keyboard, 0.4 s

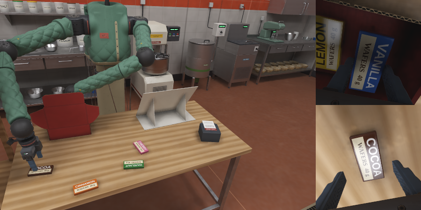R -556 772 751, 9 100 2, -22 0 97, 79. L -490 776 1127, 3 100 -8, 95 0 32, 49. Base. Camera 841, 3 48 88, 100 -6 0

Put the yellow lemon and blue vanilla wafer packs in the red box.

R> f43 w1 L> a1 f34 s1 x5
